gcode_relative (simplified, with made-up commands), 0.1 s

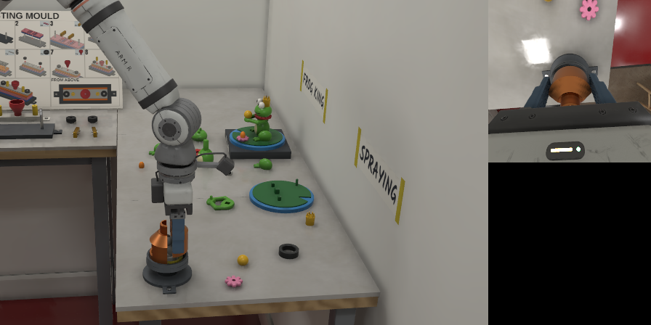R 505 -319 81, 0 0 -100, -22 -98 0, 63. Camera 186 -1394 732, 35 84 -41, 93 -36 4

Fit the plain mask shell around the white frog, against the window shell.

G91 G1 X-0.5 Y0.4 Z-1.0 A0.0 B0.0 C0.0 S53.7
